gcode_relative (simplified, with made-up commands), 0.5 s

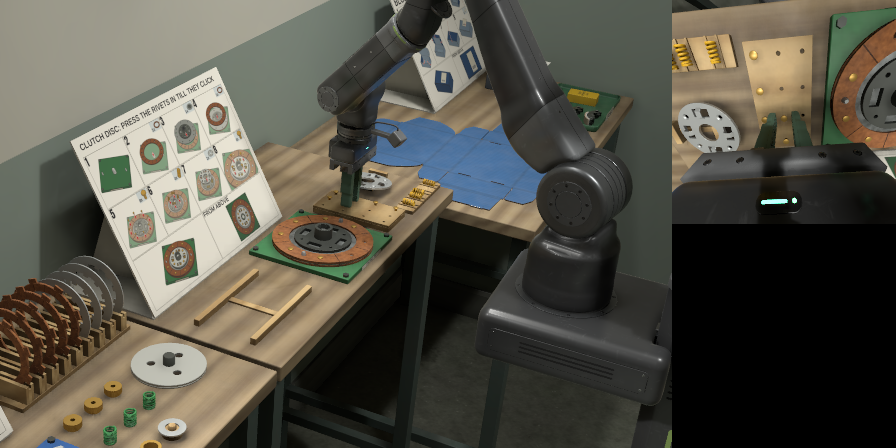R 516 -151 30, 0 0 -100, 1 100 0, 21. Base. Camera -200 1625 939, 34 -82 -45, -91 -42 7

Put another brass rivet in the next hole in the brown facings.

G91 G1 X-0.4 Y0.5 Z-0.6 A0.0 B0.0 C0.0 S0.0
